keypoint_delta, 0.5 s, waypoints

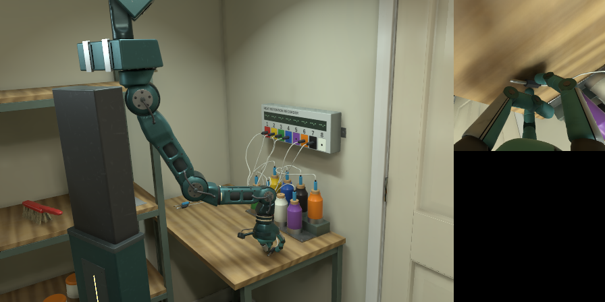R 135 742 1329, 22 90 38, 44 -44 78, 30, tips 0 29 106, 17 10 153, -18 10 152. Base. Camera 755, -1 25 97, 100 5 0

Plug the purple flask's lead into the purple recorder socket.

R500500500511489519489511481t500500500i475485488m524487490 B500500500
